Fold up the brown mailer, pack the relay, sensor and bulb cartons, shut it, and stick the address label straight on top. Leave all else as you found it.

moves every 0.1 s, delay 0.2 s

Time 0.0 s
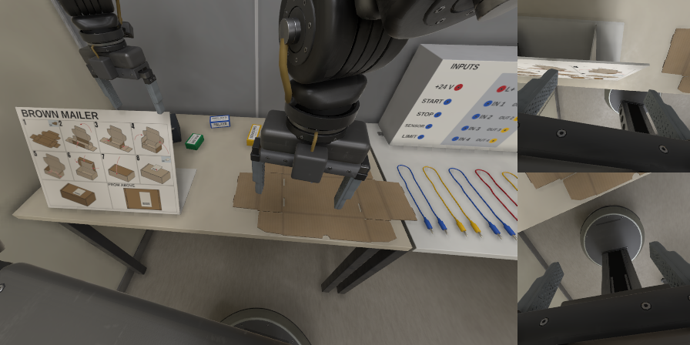C548 R515565300500600500597500476110e578486290 L427565365500600500597500477110e393493313

hold
R500498500 L500498500
R500495500e500495500 L500495500e500495500
R500489500e500489500 L500489500e500489500
R500484499e500484501 L501484499e500483500
R500480499e500480500 L501479499e500480500
R500475500e500477498 L500474500e501477499
R500474500e500476497 L500473500e502477499
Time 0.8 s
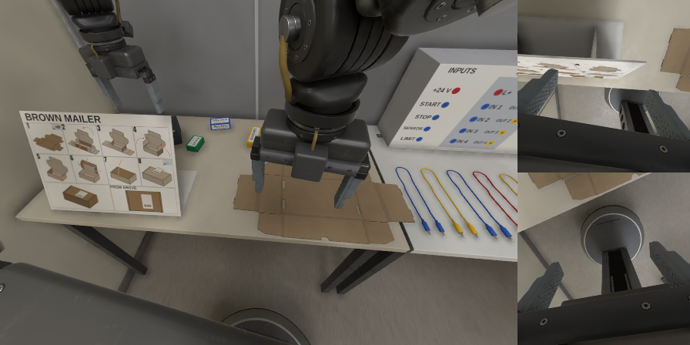C548 R515565300500600500597500476110e578486290 L427565365500600500597500477110e393492313

R500476500e500478499 L500477500e501478500
R501479500e500479500 L500479500e500479500
R501479500e500479500 L500479500e500479500
R500479500e500479500 L500478500e500479500
R500479500e500479500 L500479500e500479500
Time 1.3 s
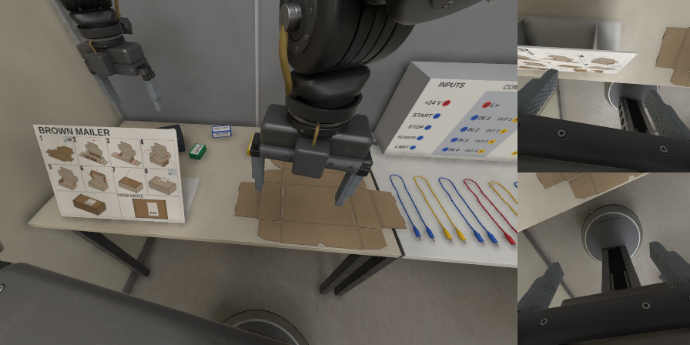C548 R515563300500600500597500477110e578485289 L427564365500600500597500477110e394492313

R500480499e500480501 L500481499e499480500
R500479499e500479500 L500479499e500479500
R500479500e500479500 L500479500e500479500
R500479500e500479500 L500478500e501479500
R500480500e500480500 L500480500e500479500
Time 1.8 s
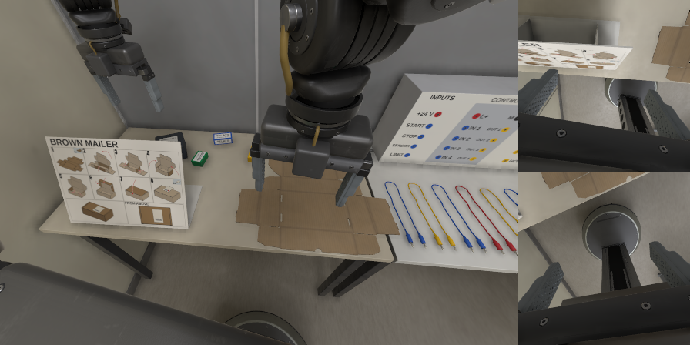C548 R515563300500600500597500476110e578485289 L427564365500600500597500477110e394492312

R500479500e500479500 L501479500e500479500
R500479500e500479500 L500479500e500479500
R500479500e500479500 L500479500e500479500
R500479500e500479500 L500479500e500479500
R501479500e500479500 L500479500e500479500
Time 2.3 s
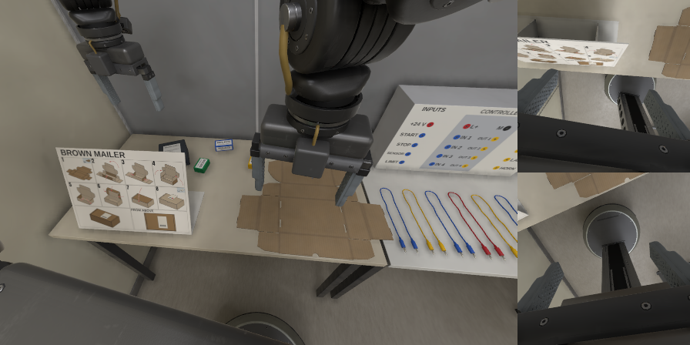C548 R515563300500600500597500476110e578485289 L427563365500600500597500477110e394492312

R501480499e500479501 L500480500e499480501
R500479499e500479501 L501479499e499479501
R500479500e500479501 L501479499e499479500
R500482500e500481502 L500482500e499480500
R500487500e500484503 L500486500e498483501
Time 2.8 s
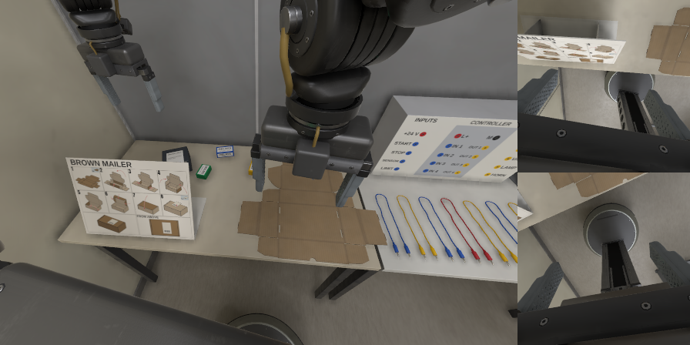C548 R515563300500600500597500476110e578485289 L427564365500600500597500477110e393492313

R500492500e500490502 L500492500e499490501
hold
hold
hold
hold
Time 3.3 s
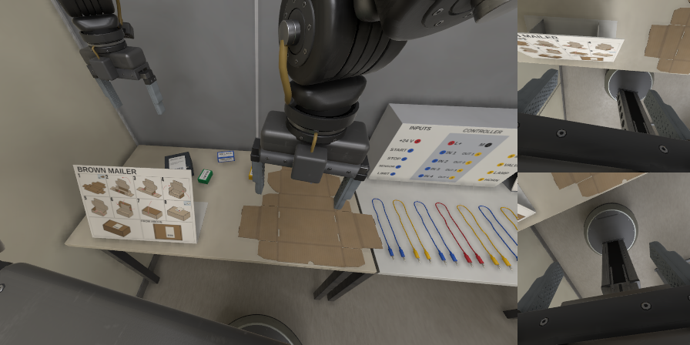C548 R515565300500600500597500476110e578486291 L427566365500600500597500477110e393493313

hold
B507500493
R500500500 B521500480
B537499465
L505503508 B547498455
L507503510 B550498452
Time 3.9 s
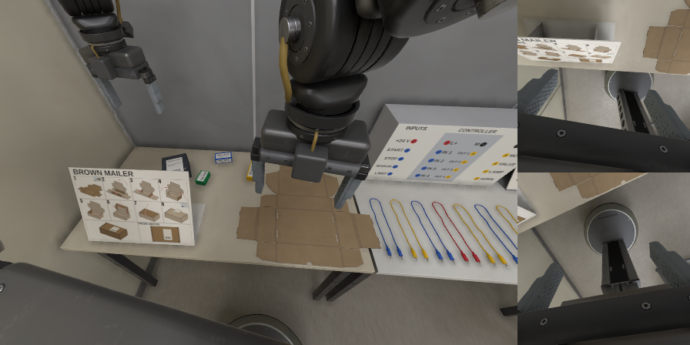C547 R515564300500600501597500476110e579486293 L427565365500600501597500477110e394493315

R505501505 B545498458
B533499470
R498497490 L497496490 B516500486
R494497486 L493495485
L492496485
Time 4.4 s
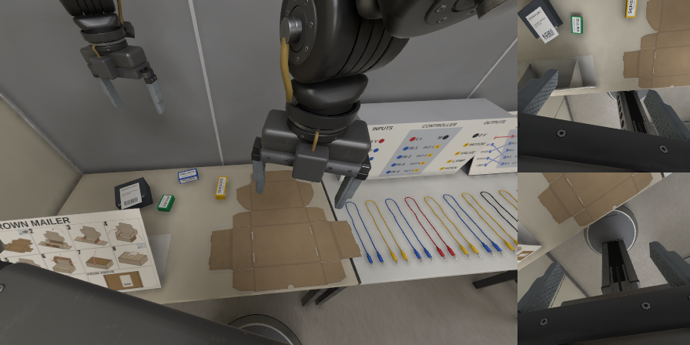C548 R515565299499600499597500476110e576486286 L427566364499600499597500477110e392492309

hold
hold
hold
hold
hold
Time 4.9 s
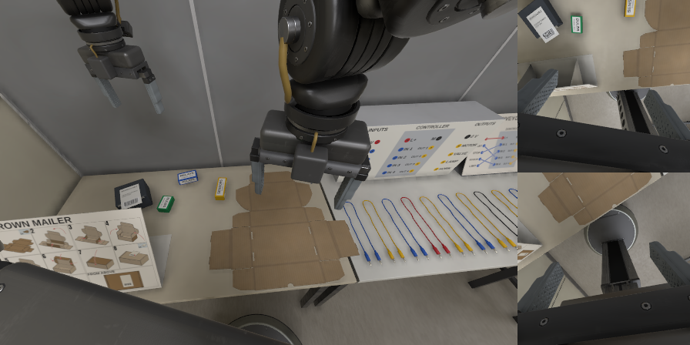C547 R515564300500600501597500477110e579486294 L427564365500600501597500477110e394493316

hold
hold
hold
R512512508499522501500e510502499 L511512494500507499500
R524525518499544502490e521511505 L521526490500513499489
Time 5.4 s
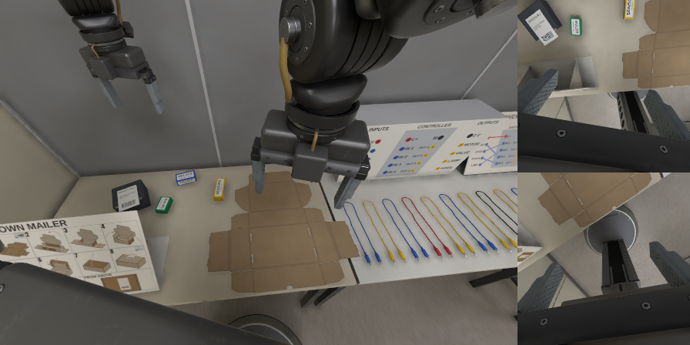C548 R515565300500600500597500476110e578486291 L427565365500600500597500477110e394493313

R529531520498555502500e527521512 L525532486501516498500
R527529517499556502479e528525515 L525530483501517498479
R526528514499555502500e527526513 L523528480501517497500
R525528513498554502489e527526511 L523528480501517497489
R526529515497555502500 L523529481501516497500
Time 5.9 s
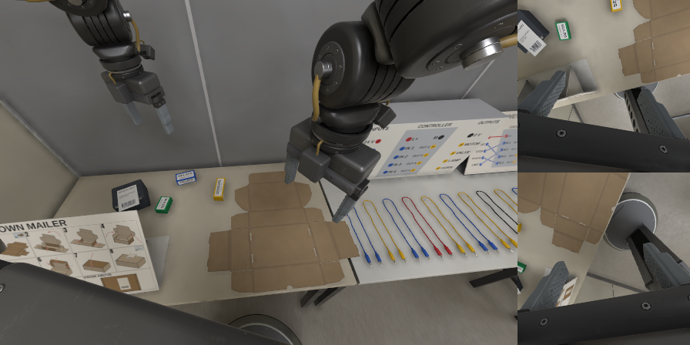C548 R525576306497600499558501419089e587493293 L436576358502600501590498457089e389497314

R526529517497555501490 L524529483501516497489e499520515
R526529518497555501500 L524530484500517497500e501521517
R526529517496555501490 L523530483501517498490
R526529516496555502500 L523529482502517498500
R526529515496555502489 L524528481502516497489
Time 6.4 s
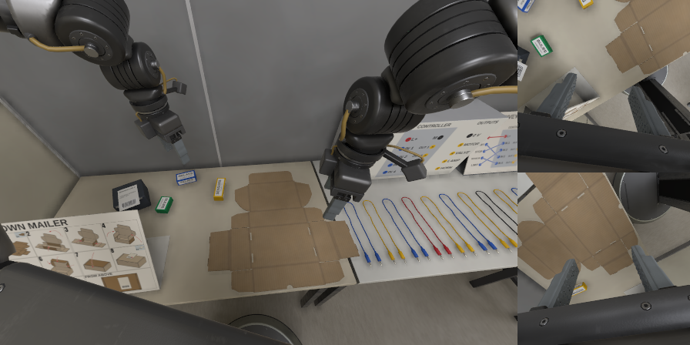C548 R538591314493600499465496406068e601507299 L448592349507600501573496432067e389505321

R527529515495555501500e523527499 L524529481502516497500
R526529516494555501490e521525498 L524530482502517498489
R526529517494555501500 L523530482502517498500
R526528517494555501490 L523529483502516497490
R526529516493555501500 L524529482502516497500
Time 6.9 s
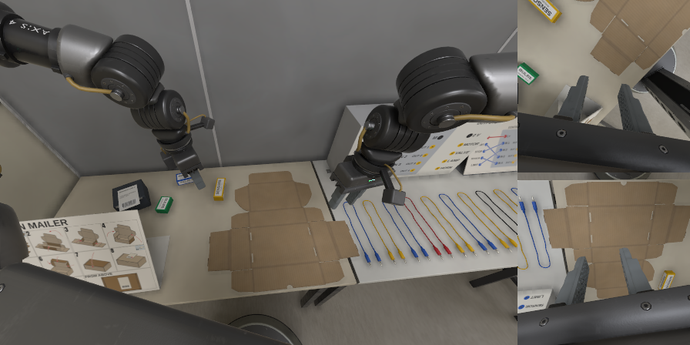C548 R552606323489599498403489479037e613522300 L460607340511599502549496413035e397512331

R525528516493554501489 L524528482502516498489
R526529516492554501500e515526495 L521526484502515498500
R526528515492553501484e514524494 L518523486502513498486
R521524513493545501500e511522495 L515520488502511498500
R515518510495534501500e508517496 L513516490501509498500
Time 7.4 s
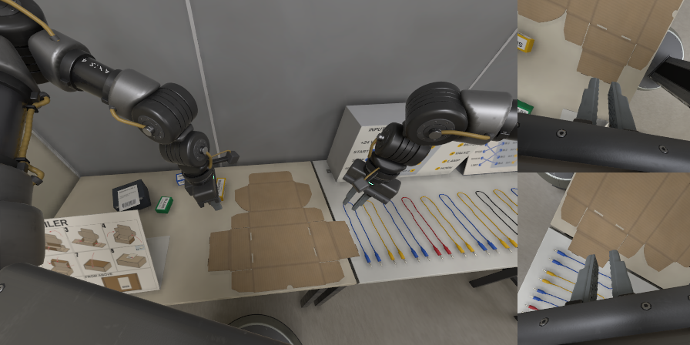C548 R565621332485599498430491571016e623537298 L472622331515599502522498403014e410522340

R508509505498519500500 L508509493501506499500
L502503497
hold
hold
hold
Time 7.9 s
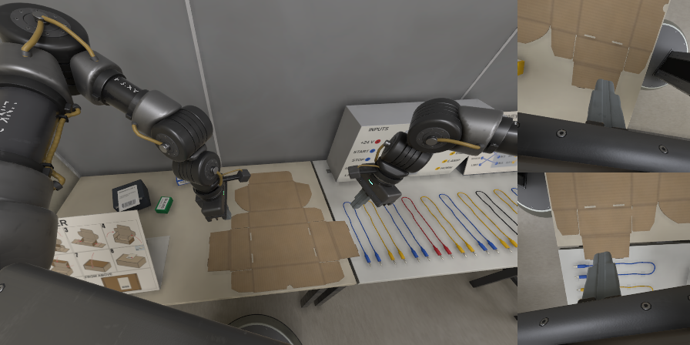C548 R572629336483598499474497596000e626544296 L478629327517598502509500400000e417528344

R500500501
hold
L501500501
hold
hold
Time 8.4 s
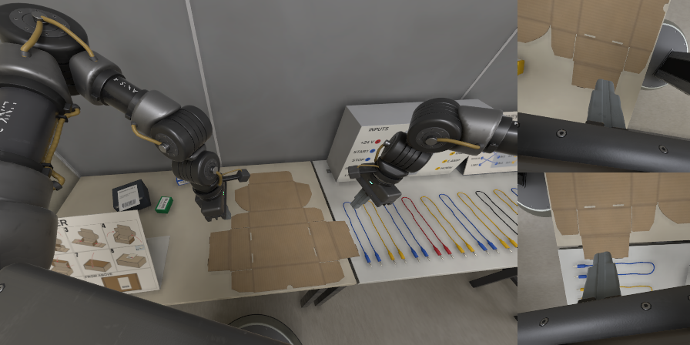C548 R572629336483599499473496596000e626544296 L477629327517598502509500400000e417528344

hold
R501524513500496497500 L518518506500500497500e511516507
R503548526501492495500 L535537512501500493500e521537512
R503561534501490494500 L544548517501500491500e523548513
R503561537502490493500 L545547518501500491500
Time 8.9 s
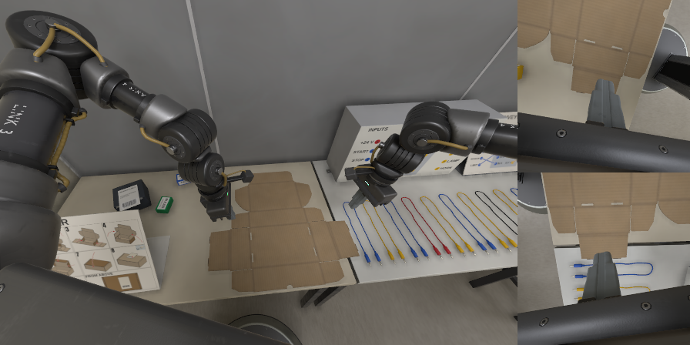C548 R572635340485599499470497595000e624546299 L483634329520598502509500400000e419530346

R503560534502490493500 L544546516501500491500
R502560531503490493500 L543545514501500491500
R502561526503491494500 L543545514502500490500
R502562520502493495500 L543546514502500490500e520547497
R501554512 L539550513501500491500
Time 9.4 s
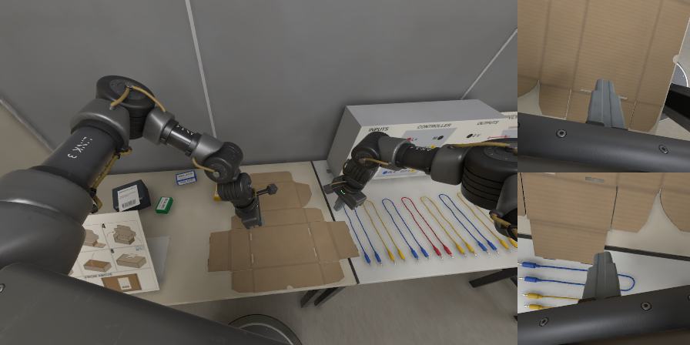C548 R574667356497600499453499588000e604564310 L505658337535594503509500400000e430556350

R500542505 L533551511501500491500
R501523501 L520546506502499492500
L508537502502499494500
L501525500501500496500e500521493
L500516500
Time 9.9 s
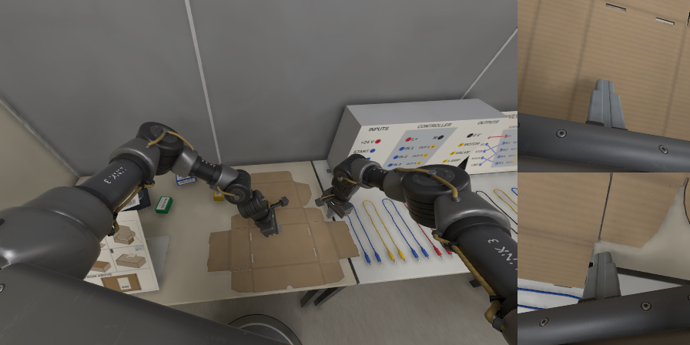C548 R574688360500600500449500586000e588582311 L521683342548588505510500400000e438581345

L501510500
L501509500
R500500500 L500507500
L499506500
L499507500
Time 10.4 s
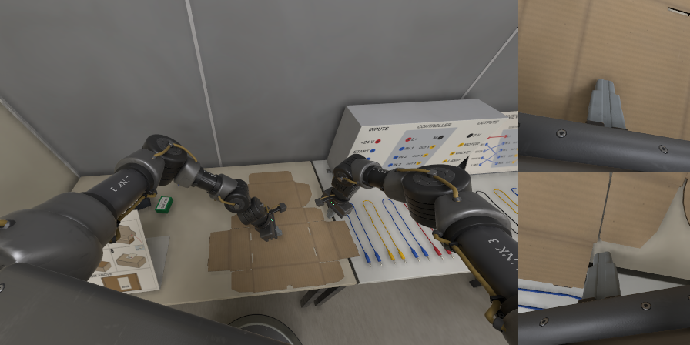C548 R574687360500600500449500586000e588582312 L521690342550587505509500400000e439588343

hold
hold
hold
hold
R501501502
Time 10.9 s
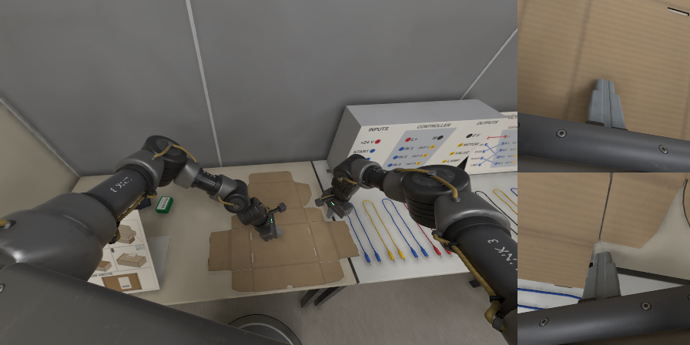C548 R574687360500600500449500586000e588582312 L521690342551586505509500400000e438588343

hold
hold
hold
R500507502
R500513503
R499513502
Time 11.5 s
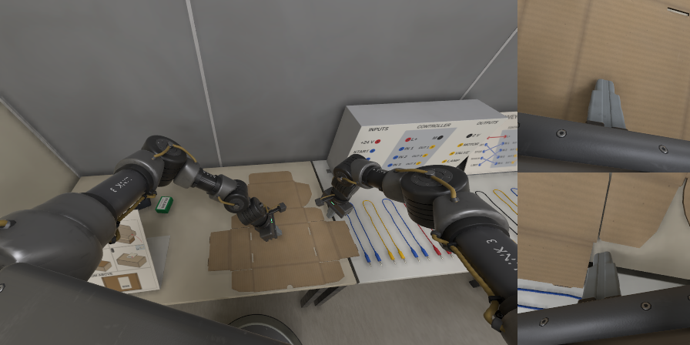C548 R575688361500600500449500586000e588582312 L521690342551586505509500400000e439588343

R498507501
R496503501
R494502500
R493502500
R495502500
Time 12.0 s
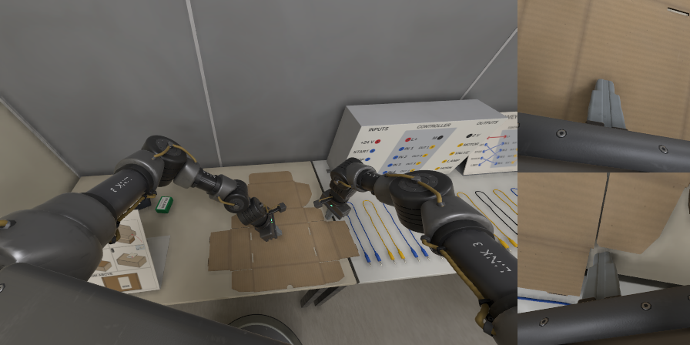C548 R574691361500600500449500586000e583586312 L521690342551586505509500400000e439588344

R496499500
R496495500
R496489500
R494485500
R491481500
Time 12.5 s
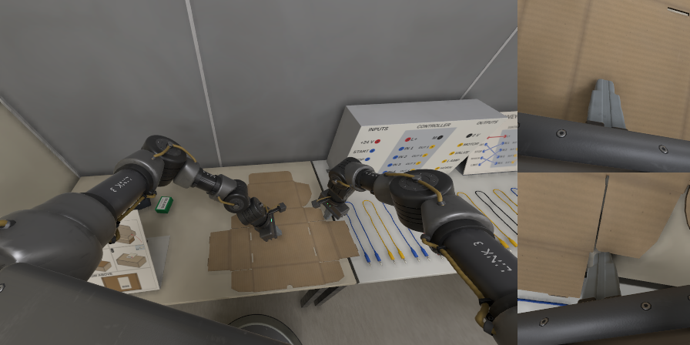C548 R572691361501600500450500586000e583585312 L521690342550586505509500400000e438588343

R488479499e508480504
R482479499
R475482498
R468487497499499505500
R465493497499499509500
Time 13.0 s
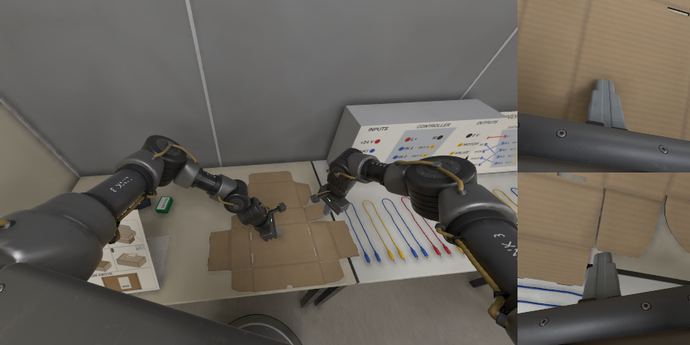C548 R569681361501600501450500587000e587576314 L521690342550586505509500400000e438588344

R467500497499500510500
R469504498499500510500
R470509498499499511500
R472512498499500510500
R476518498499500506500 L500507500
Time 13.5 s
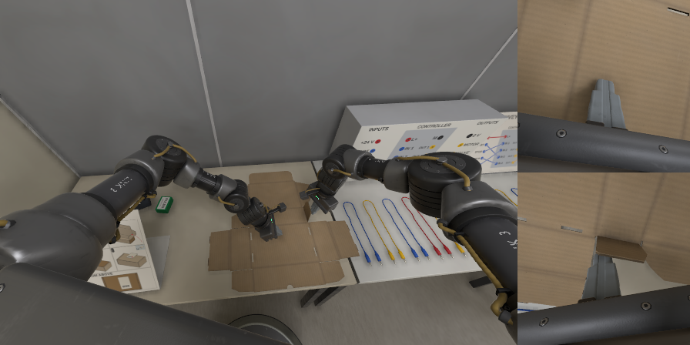C548 R553677359489599500450495586000e587576314 L521690342551586505509500400000e438588343

R479522499
R484523499
R489521500
R495514501
R498506501 L499507500
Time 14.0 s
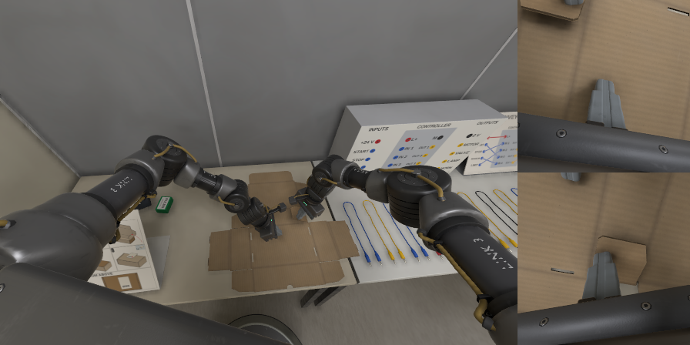C548 R541686358479598498450491586000e579584313 L521690342550586505509500400000e439588343

R505490502
R513475502
R527467504500500496500
R537470501500502493500
R541480486500509493500e541479495
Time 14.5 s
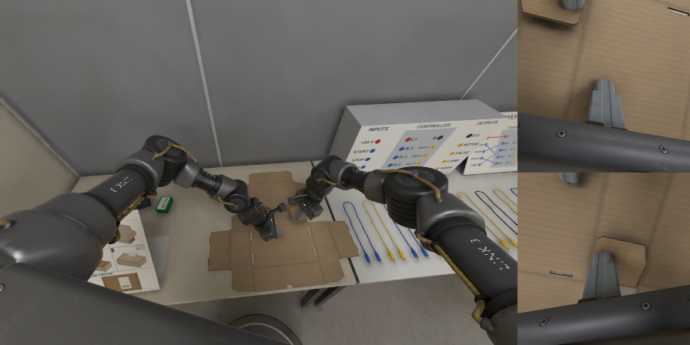C548 R542684358480598499450491586000e581583313 L521690342551586505509500400000e439588343

R538492467499516495500e553489485
R519500451498520496500e546501482
R496501445498520497500e530507485
R481501442498520497500e517510489
R477501442498519497500e506512493
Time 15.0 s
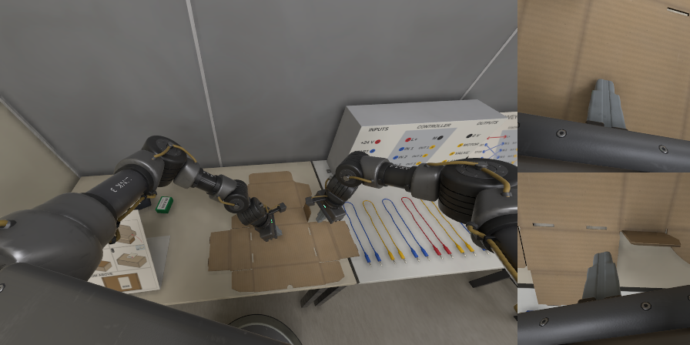C548 R558676347490599501467496594000e602575309 L521690342550586505509500400000e438588343

R477502443498519497500e499514496
R477502442499519497500e490517499
R477502442499519497500e482516503
R475504443498518497500e471511509
R474515450498515497500e463516509
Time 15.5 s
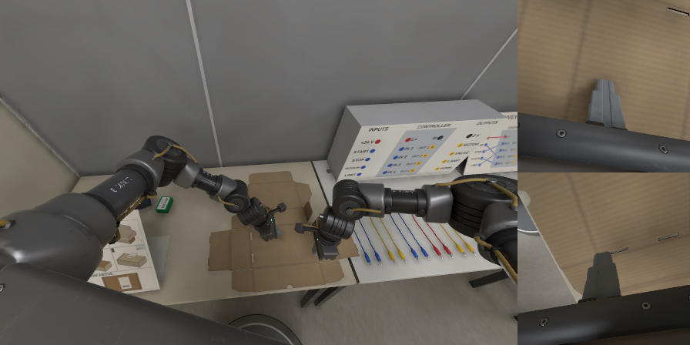C548 R548676316496600502501498600000e605582306 L521690342551586505509500400000e438588344

R473525457498512498500e461525504
R477529470499507499500e469530497
R482528483
R490518494
hold
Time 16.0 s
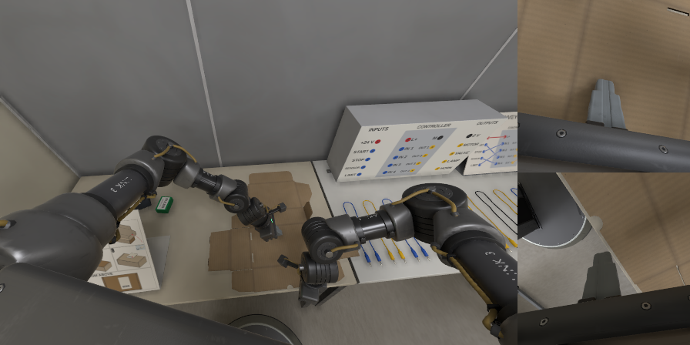C548 R535684292500600501525499597000e589592308 L521690342551586505509500400000e439588343

hold
hold
hold
R500506501499500500500
R500510501
R500509502
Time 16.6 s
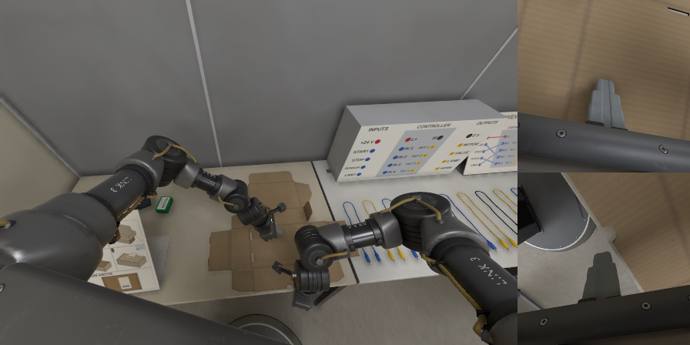C548 R532689290500600501525499597000e586596306 L521690342551586505509500400000e438588343

R500505503
R500503505
R500501507
R500501509500500500500
R500501510501500501500
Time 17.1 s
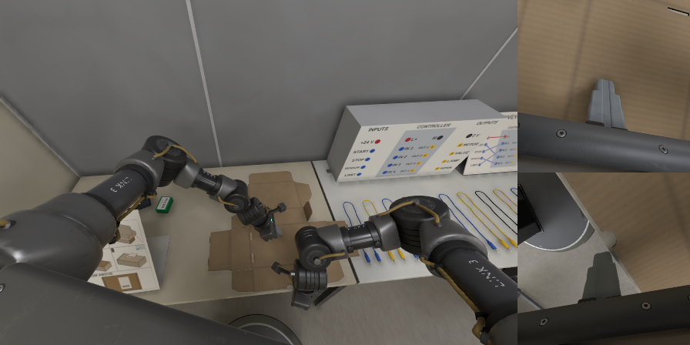C548 R532692291500600499525501597000e586598306 L521690343551586505509501400000e438588344

R500499511502497505500
R500497511503494510500
R500495511504487516500
R501492512505480520500
R501489513509476520500
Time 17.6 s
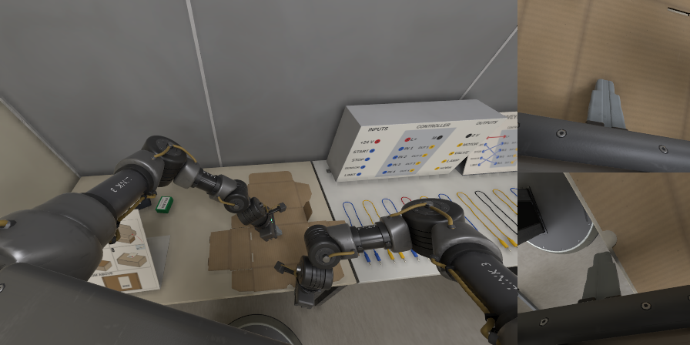C548 R532692291491600498517504598000e592598304 L521690343550586506509501400000e438588344

R501489512513476518500e545493476
R500492505516479513500
R501489504518484510500 L499507500
R501486505512491506500 L500507500
R500483510504496502500
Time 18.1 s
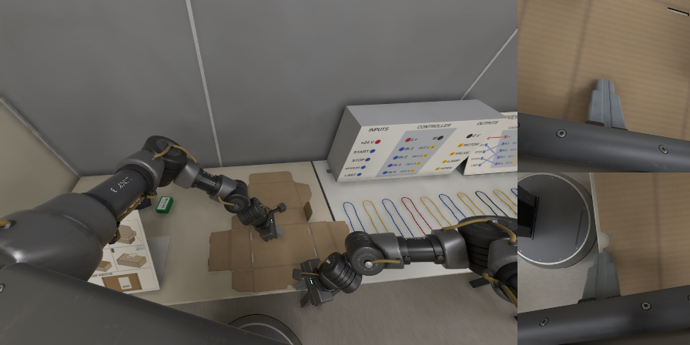C548 R532687295462592506479485597000e615596292 L521690342551586505509500400000e439588343

R497482517494498500500
R496483520485499499500
R498483525483500498500
R500485529485500498500
R499491532490500499500
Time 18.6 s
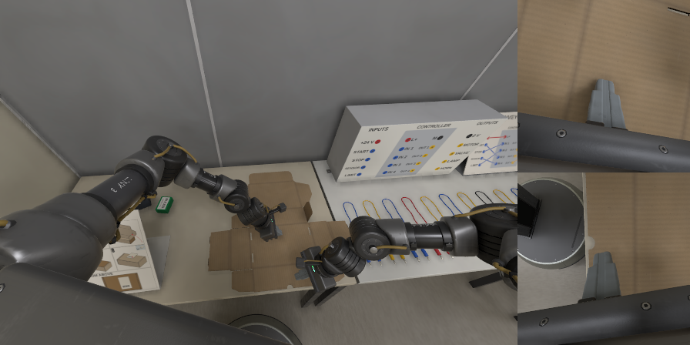C548 R532679301459591499473489596000e617589295 L521690342550586505509500400000e439588343

R498499532e482490515 L499507500
R497506531
R497510530
R498514524
R499516519
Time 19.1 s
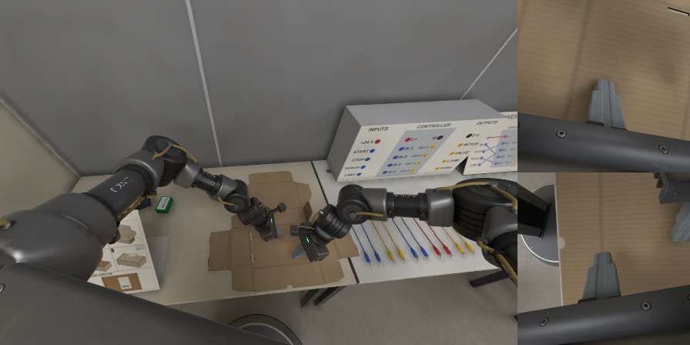C548 R531677317460591488473501596000e608582304 L521690342550586505509500400000e438588343

R500516513
R499515509
R500513505
R500510503
R500507501
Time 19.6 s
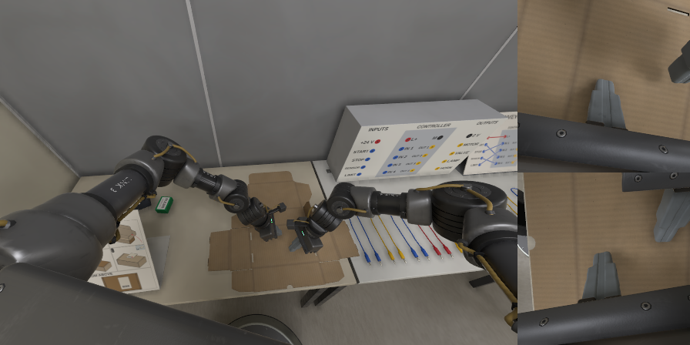C548 R530684325460591488473501596000e601586306 L521690342551586505509500400000e438588343

R500505501
R500503501
hold
hold
R502499474500511490500
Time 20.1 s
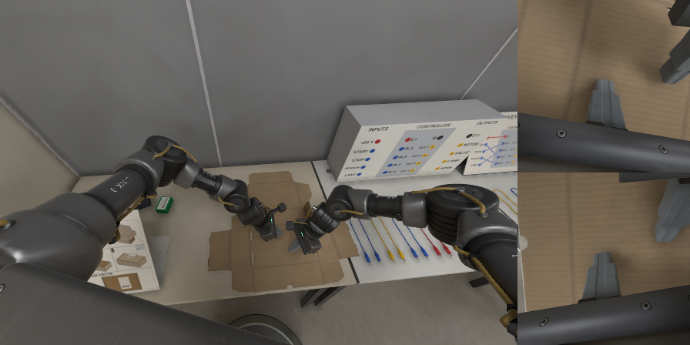C548 R530687325461591489473500596000e600588306 L521690342551586505509500400000e438588343

R504498447500523481500e503502498
R504497432501528477500
R505498434501528477500
R503504447501523480500
R502509462500518485500
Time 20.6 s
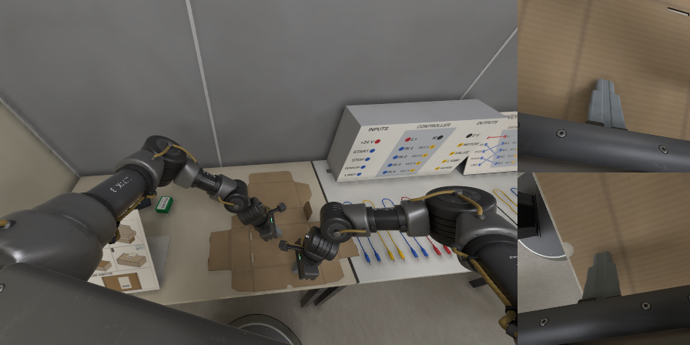C548 R531686304482598498504503600000e600589305 L521690343550586505509501400000e438588344

R501507480500510491500
R502503492
hold
hold
hold
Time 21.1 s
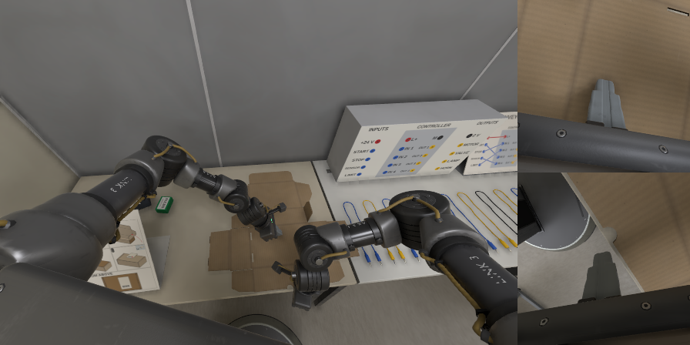C548 R532688290500600500525499597000e586596307 L521690342551586505509500400000e439588343

R499506503
R499510505
R500509505
R500504504499501501500
R500502503
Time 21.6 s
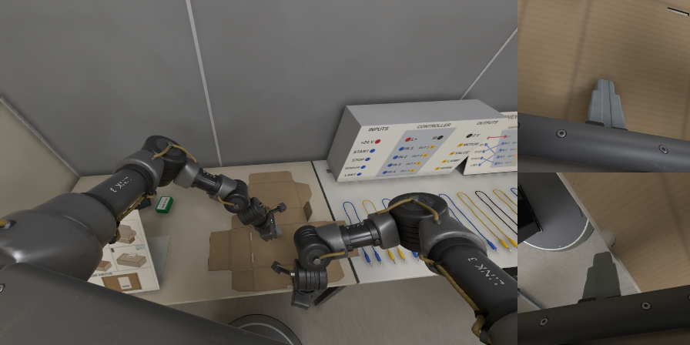C548 R532691291501600500525500597000e586597306 L521690342551586505509500400000e438588343

R500502502500500500500
R500502502
R500502503
hold
hold
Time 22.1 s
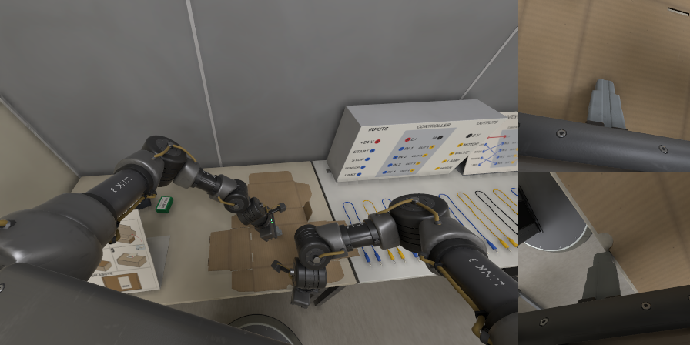C548 R532691292500600500525500597000e586597306 L521690343551586505509501400000e438588344

R500502505
R499502506500500501500
R500500507501497505500
R500498505502493510500e528496493
R501497506503486516500e544495486
R502495506504479520500 L500507499
R502493506507475520500
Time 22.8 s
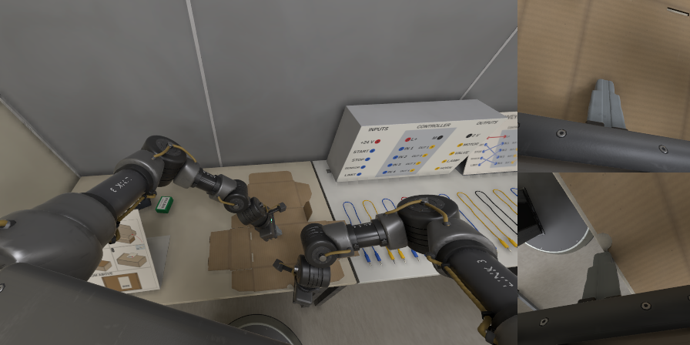C548 R532691293494600500520502598000e592597305 L521690343551586505509501400000e438588344

R501492506510476518500
R501490506515479514500
R500488507518485509500
R499484509513491505500
R498481513505495502500
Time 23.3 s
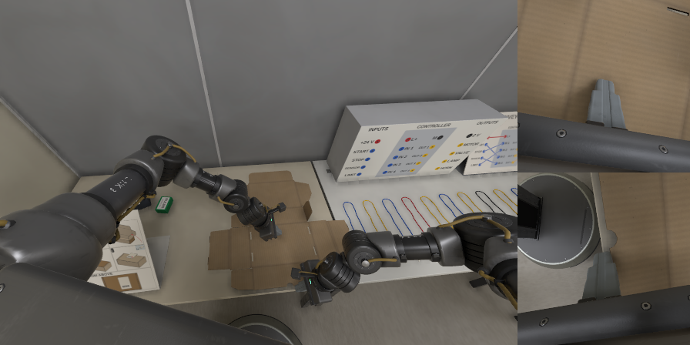C548 R532688294463593504482489598000e615596293 L521690343550586506510501400000e438588343

R497480520494498500500e492474522
R495481525487500499500
R496481531484501499500
R497484535486501499500
R500500501500500500500 L500501501500500500510
